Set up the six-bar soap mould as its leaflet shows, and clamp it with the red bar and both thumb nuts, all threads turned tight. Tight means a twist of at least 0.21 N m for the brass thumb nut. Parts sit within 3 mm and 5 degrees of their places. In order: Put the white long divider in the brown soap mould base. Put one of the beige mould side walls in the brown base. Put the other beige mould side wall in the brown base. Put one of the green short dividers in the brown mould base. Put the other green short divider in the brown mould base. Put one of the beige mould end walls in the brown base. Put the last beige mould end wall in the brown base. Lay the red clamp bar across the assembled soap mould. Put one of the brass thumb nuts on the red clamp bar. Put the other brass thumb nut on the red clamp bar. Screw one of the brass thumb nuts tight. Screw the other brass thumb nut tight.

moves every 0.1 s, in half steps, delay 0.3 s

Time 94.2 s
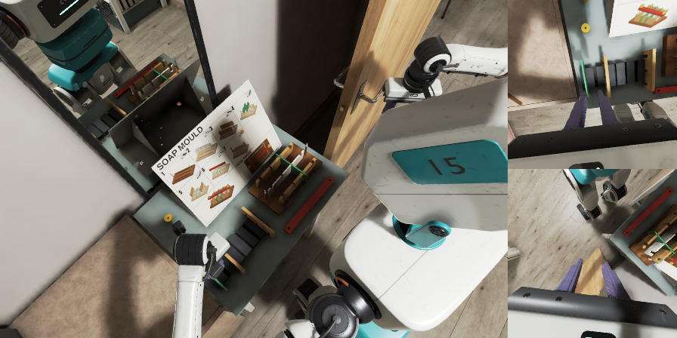C562 R593693388500600500401500510048e665647392 L459719283501600500565499576026e466665209

L500524500
L500510500
hold
hold
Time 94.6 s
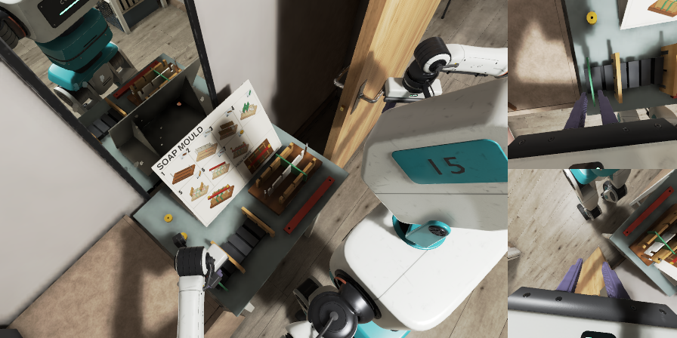C562 R593693389500600500401500510048e665647392 L458730282500600500565500576026e467666207

hold
L501516502
L501534502
L500544500
L500544500
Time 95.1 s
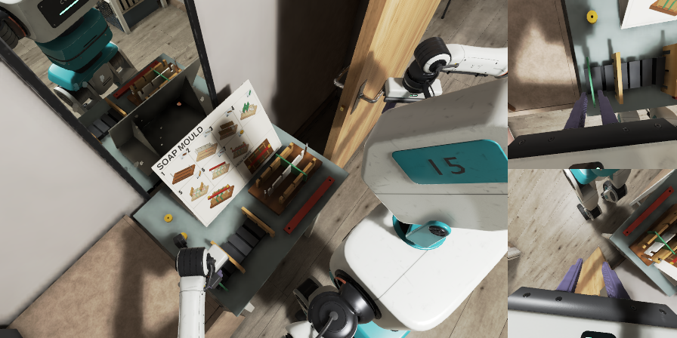C562 R593693389500600500401500510048e665647392 L458730282500600500565500576026e467666207

L500538500
L500526500
L500514500
L500504500
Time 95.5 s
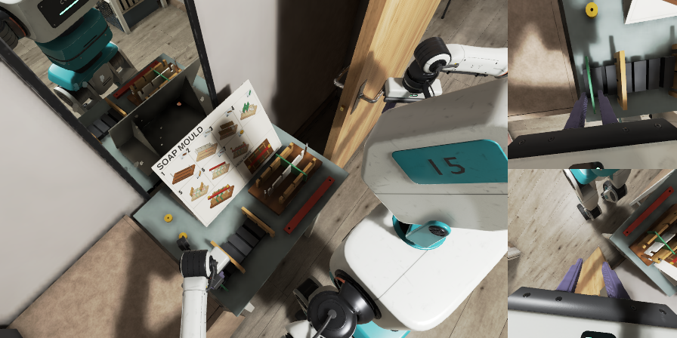C562 R593693389500600500401500510048e665647392 L458740282500600500565500576026e467667208

hold
L500500500500500500474
hold
hold
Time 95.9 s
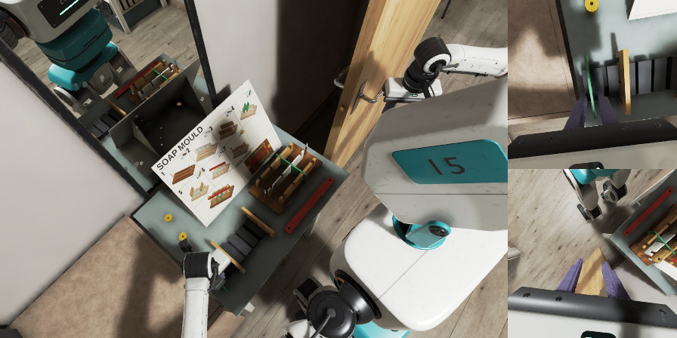C562 R593693389500600500401500510048e665647392 L458742282500600500565500576026e467667208

hold
hold
hold
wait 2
L500480500
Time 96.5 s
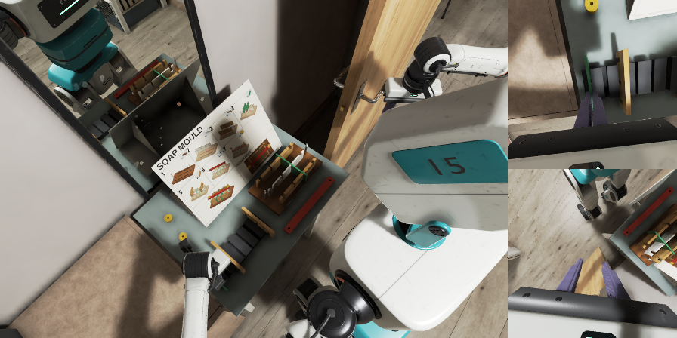C562 R593693389500600500401500510048e665647392 L458742282500600500565500576004e467667208

L500454500
L501426502
L507410510500500500500
L527416537
L546432565e455496573
